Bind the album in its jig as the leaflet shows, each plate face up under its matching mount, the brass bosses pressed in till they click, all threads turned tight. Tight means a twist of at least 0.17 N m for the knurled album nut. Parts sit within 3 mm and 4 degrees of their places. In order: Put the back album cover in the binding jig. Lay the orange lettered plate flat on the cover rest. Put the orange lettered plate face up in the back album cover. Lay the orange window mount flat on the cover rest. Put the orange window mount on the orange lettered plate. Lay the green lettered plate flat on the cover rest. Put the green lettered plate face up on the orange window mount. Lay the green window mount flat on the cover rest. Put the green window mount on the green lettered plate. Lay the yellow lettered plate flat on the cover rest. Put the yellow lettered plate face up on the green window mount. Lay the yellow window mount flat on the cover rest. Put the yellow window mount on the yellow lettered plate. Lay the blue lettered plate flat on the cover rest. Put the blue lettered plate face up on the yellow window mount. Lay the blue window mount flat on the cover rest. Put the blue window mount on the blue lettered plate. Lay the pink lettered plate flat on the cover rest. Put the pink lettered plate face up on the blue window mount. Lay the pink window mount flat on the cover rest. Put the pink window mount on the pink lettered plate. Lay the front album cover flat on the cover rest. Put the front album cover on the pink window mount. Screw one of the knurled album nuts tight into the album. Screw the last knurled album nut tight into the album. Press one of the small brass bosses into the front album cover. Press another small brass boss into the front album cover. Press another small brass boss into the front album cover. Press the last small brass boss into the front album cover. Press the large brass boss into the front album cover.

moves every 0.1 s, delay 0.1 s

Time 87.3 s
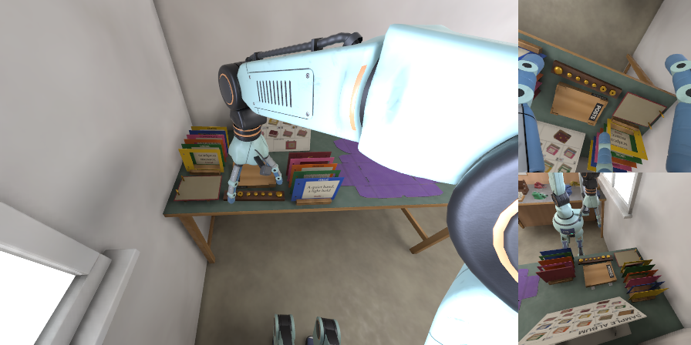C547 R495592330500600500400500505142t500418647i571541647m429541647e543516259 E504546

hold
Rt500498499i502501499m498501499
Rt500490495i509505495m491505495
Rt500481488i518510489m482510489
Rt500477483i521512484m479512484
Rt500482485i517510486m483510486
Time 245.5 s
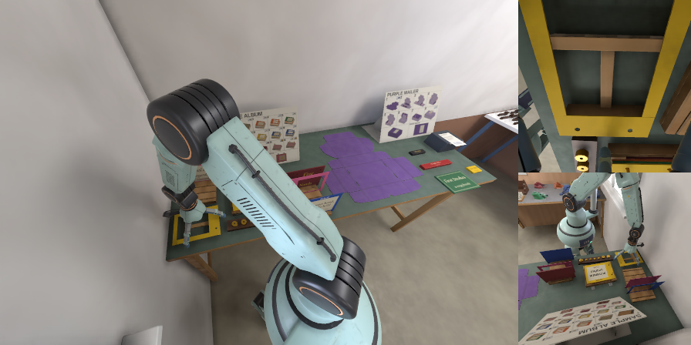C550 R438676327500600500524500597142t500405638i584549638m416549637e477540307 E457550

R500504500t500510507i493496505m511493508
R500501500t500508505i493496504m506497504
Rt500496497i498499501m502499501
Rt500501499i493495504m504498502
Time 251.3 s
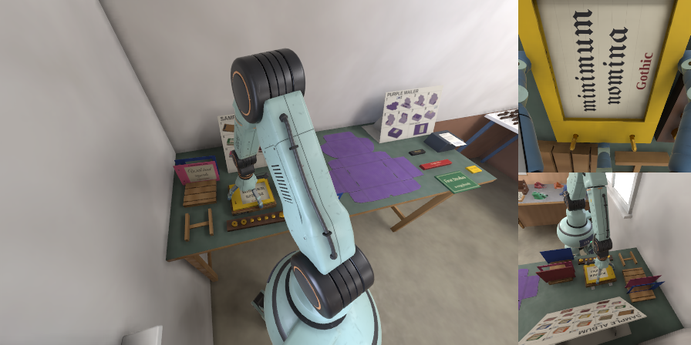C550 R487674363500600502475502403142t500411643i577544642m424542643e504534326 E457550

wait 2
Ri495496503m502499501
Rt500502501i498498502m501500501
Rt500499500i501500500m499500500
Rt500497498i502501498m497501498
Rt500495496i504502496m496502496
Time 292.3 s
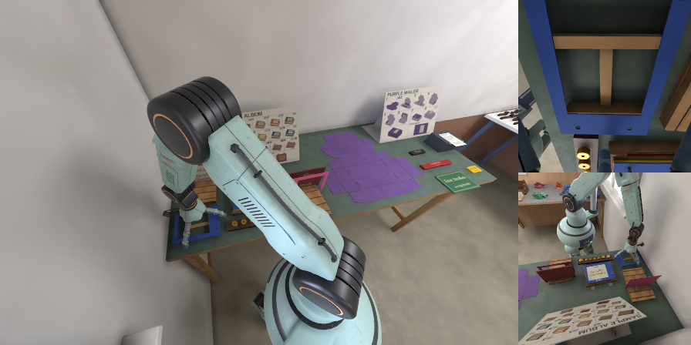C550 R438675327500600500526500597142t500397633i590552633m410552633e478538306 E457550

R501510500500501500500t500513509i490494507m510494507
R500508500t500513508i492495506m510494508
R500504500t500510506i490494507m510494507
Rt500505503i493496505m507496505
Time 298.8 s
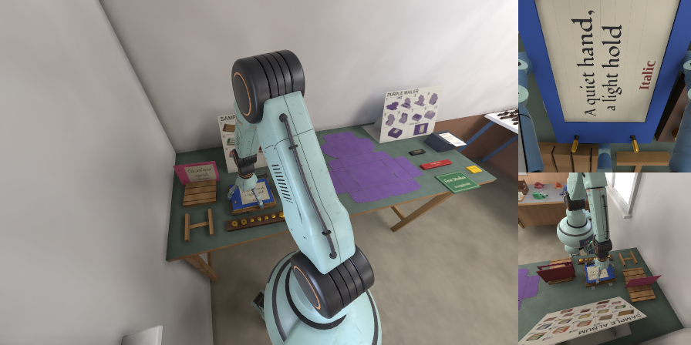C550 R487674363500600500475500403142t500413643i579546641m423544642e504535327 E457550

Rt500495497i504503497m496502497
Rt500490492i508505493m493504494
Rt500491494i506503496m494504495
Ri503501498m495503496
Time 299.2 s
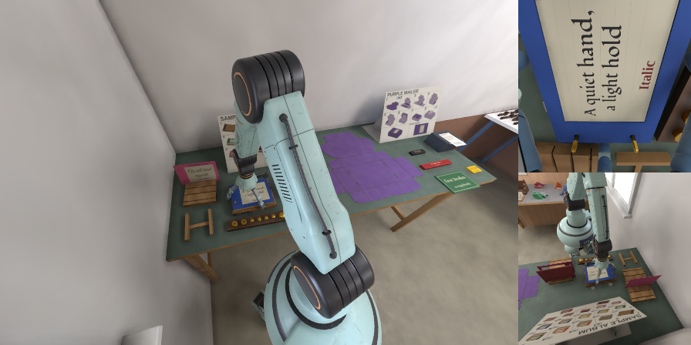C550 R487674363500600500475500403142t500403636i585550636m417547638e504535327 E457550

R499499500
R499490500
R500478500
R501472500
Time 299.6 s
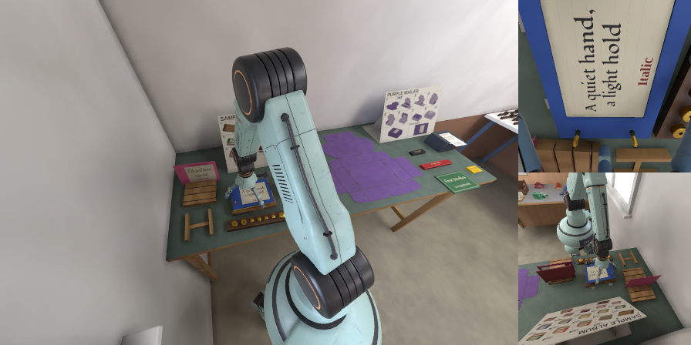C550 R487669363500600500475500403142t500401635i586550636m415549636e506531324 E457550

R500474500
R500483500
hold
hold
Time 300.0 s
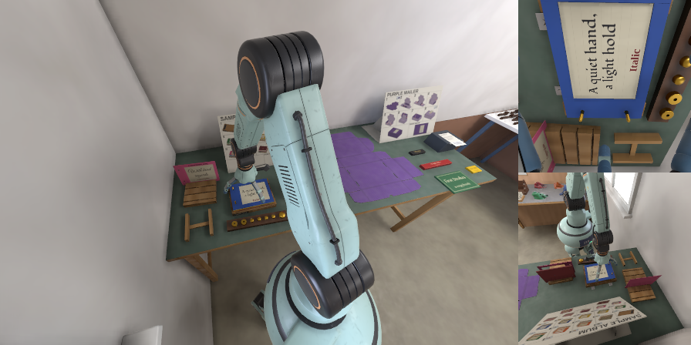C550 R487661363500600500475500403142t500401635i586550636m415549636e508527320 E457550

hold
hold
R495491503500506500500t500510507i491494507m508496506
R489481506500514500500t500513509i488493509m510494508
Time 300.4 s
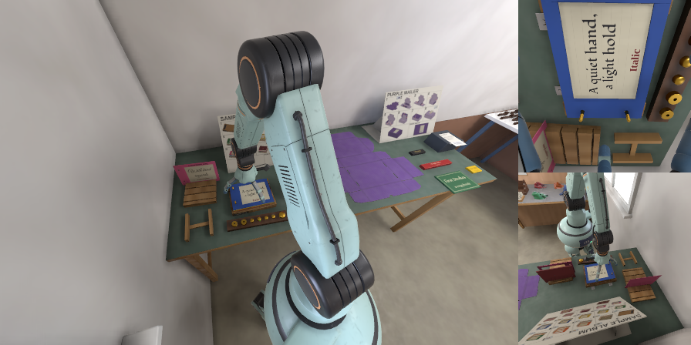C550 R487661363500600500474500404142t500401636i585549636m415549636e508527320 E457550

R484471509499522499500t500512508i489494508m510494508
R480464513499528499500t500510506i490494506m510495507
R476460515500532500500t500509503i490494503m510494504
R475461515500534500500t500507502i490494502m511494503
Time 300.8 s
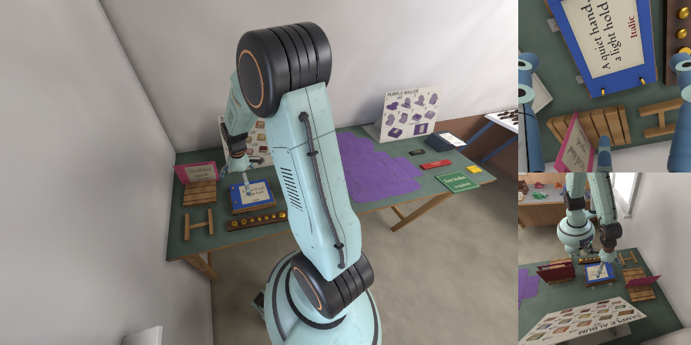C550 R477645369500600500436500423142t500418646i570540646m428541646e509523314 E457550

R473461516500536500500t500506500i488493500m510494500
R471464516500538500500t500504500i489494500m510494500
R469469515500539500500t500505500i490494500m509495500
R468474515500540500500t500509500i489494500m510494500
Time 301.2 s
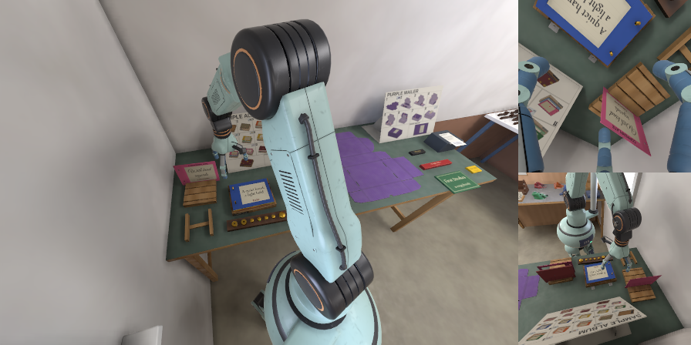C550 R466630374500600500407500464125t500425647i558533646m440534647e508523313 E457550

R467480514500541499500t500510500i489494500m510494500
R467485513500540499500t500510500i489494500m510494500
R467491513500540499500t500509500i489494500m510494500
R467495511500540498500t500508500i490494500m510494500
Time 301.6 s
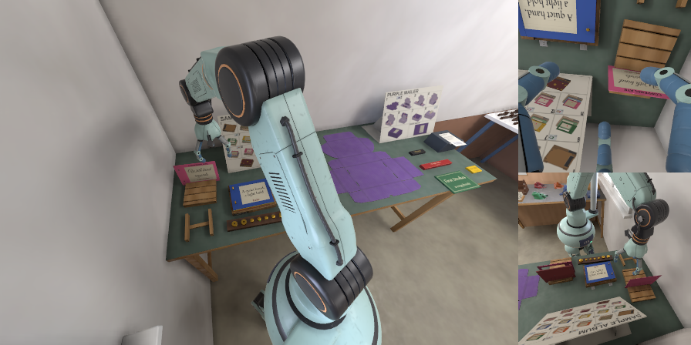C550 R452622380502600499403502525098t500436647i545526647m452527647e501528316 E457550

R466501511500540497500t500509500i490494500m510494500
R465506510501540496500t500509500i490494500m510494500
R465512509502540495500t500510500i490494500m511494500
R466517508502539495500t500509500i490494500m511494500
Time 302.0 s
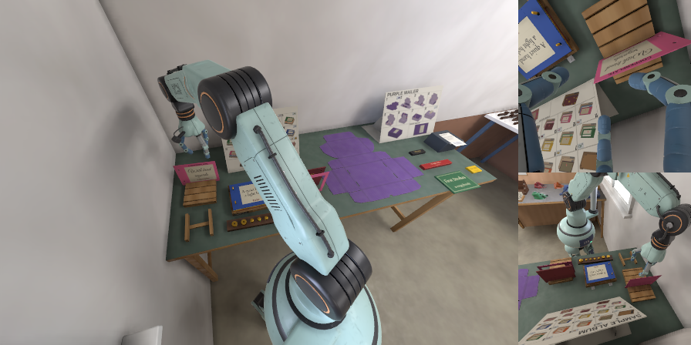C550 R435623385508600497442507581069t500449647i532518647m465520647e487544324 E457550

R470523506503534496500t500511500i490494500m511494500
R476527505503528497500t500512500i490494500m511494500
R486524503502516498500t500512500i495497500m506497500
R495520502501507500500t500513500i496498500m505497500
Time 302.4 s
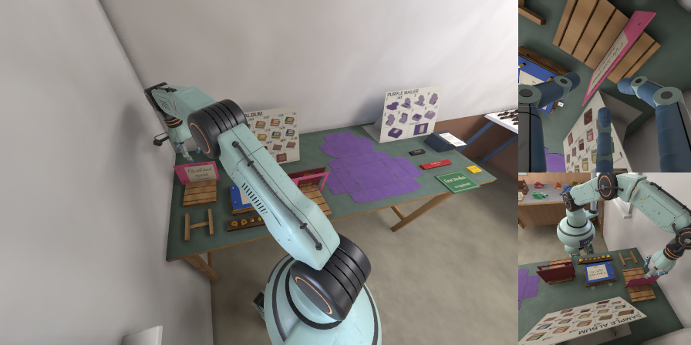C550 R424634387512599496480506598042t500463647i521512647m477513647e478560329 E457550

R499510501t500513500m503498500
Rt500504499i495497498m506497498
Rt500513494i482490490m519489490
Rt500506498i495497498m506497498
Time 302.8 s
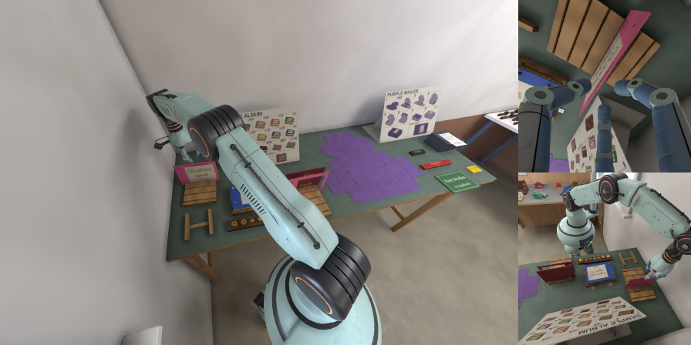C550 R424637387511599496481506598023t500475645i514508644m485509644e478561329 E457550

R500501500t500514495i487493493m513493493
R500507500499499499500t500498503i510506505m490506505
R500513499498499499500t500496503
R500516499
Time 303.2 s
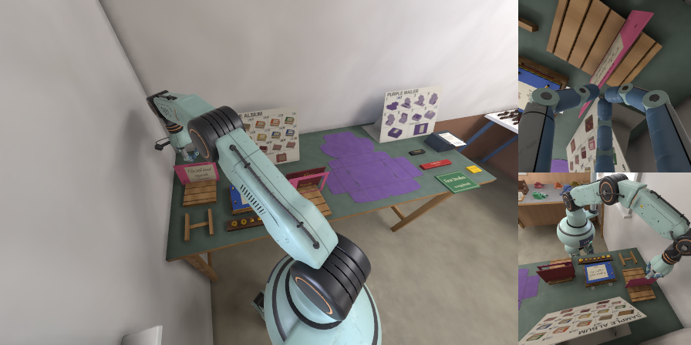C550 R424639387512599495481507598013t500482644i511506643m489507643e477562330 E457550

R500516500499500500500
R500515500i502501501
R500513500
R500506500
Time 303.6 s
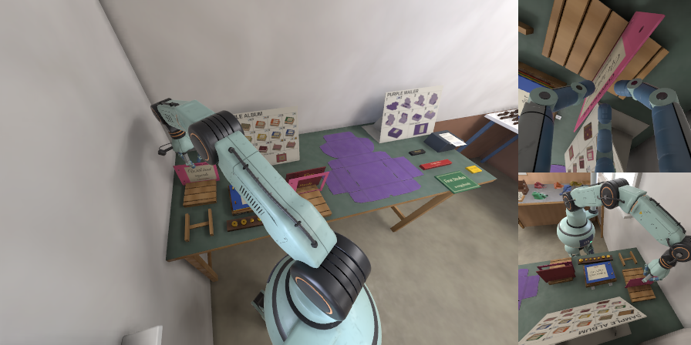C550 R424646387512599494481508598028t500478647i519511647m481511646e476565331 E457550

hold
hold
Rt500505500i496497500m504498500
hold
Rt500505500i495497500m504497500
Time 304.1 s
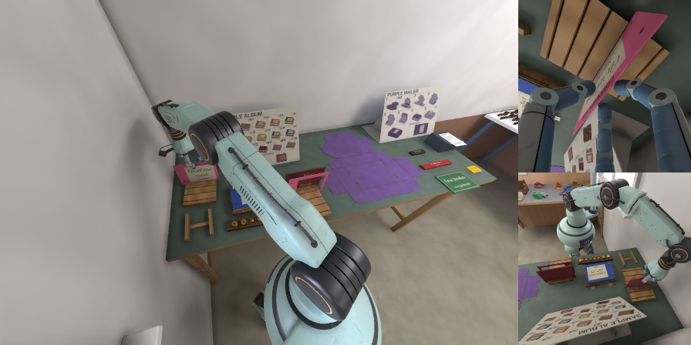C550 R424646387512599494481508598022t500482647i517509647m484510647e476566331 E457550

Rt500505500i495498500m504497500
Rt500505500i495498500m504497500
Rt500505500i495497500m504498500
Rt500505500i495497500m505498500
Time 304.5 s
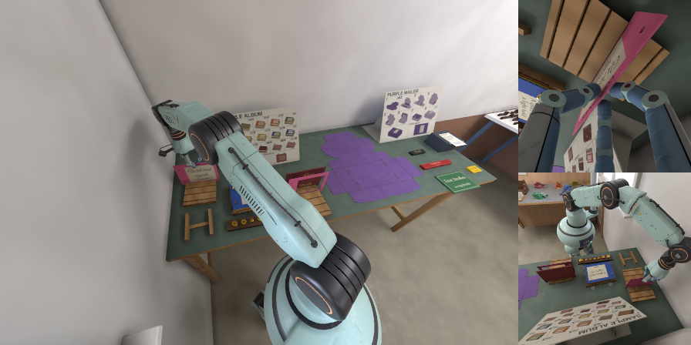C550 R424646387512599494481508598012t500487647i512507647m487507647e476566331 E457550

Rt500505500i495497500m505498500
Rt500503500i495497500m505497500
Rt500499500i494496500m505497500
Rt500504498i496497497m503497498
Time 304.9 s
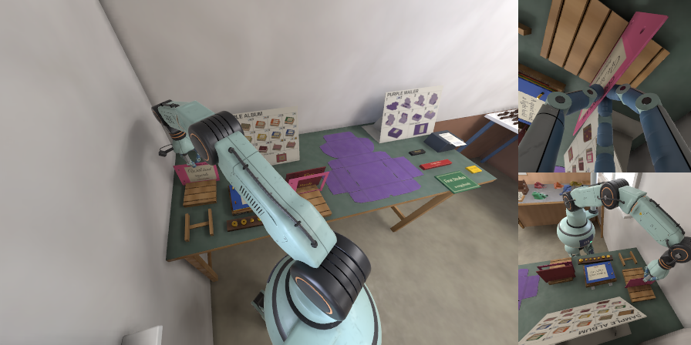C550 R424646387512599494481508598003t500489647i507505648m492505648e476565331 E457550

Rt500510495i491494493m508495494
Rt500515492i486491489m514492489
Rt500515492i485490489m515491489
R500498500
R500488500
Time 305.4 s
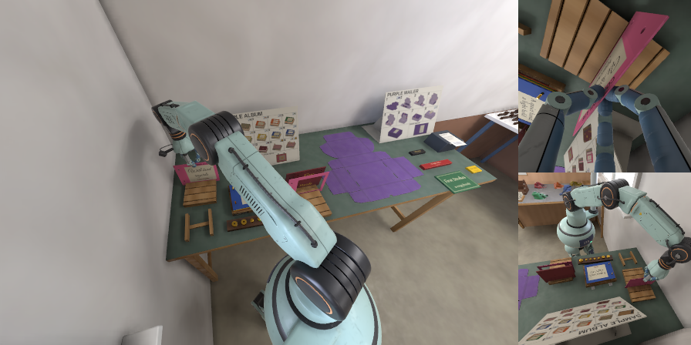C550 R424647387512599494481508598000t500491646i506504646m494504646e476566331 E457550

R500475500
R501461498502499500500
R501451496504499500500
R501445494506500501500
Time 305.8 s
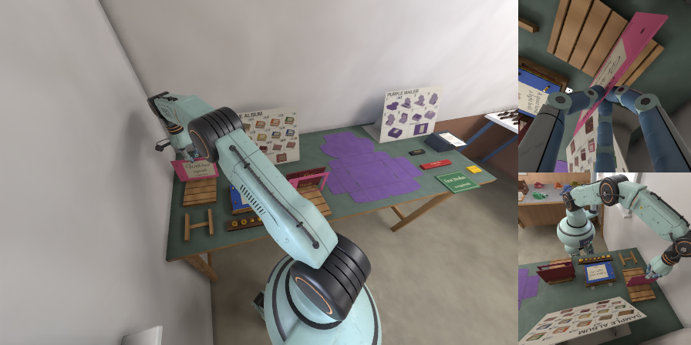C550 R424633386512599497480506598000t500492646i506504646m494504646e479557328 E457550

R501444492506499501500
R502446487507493501500
R503456482508484502500
R504479475509470501500i486489490
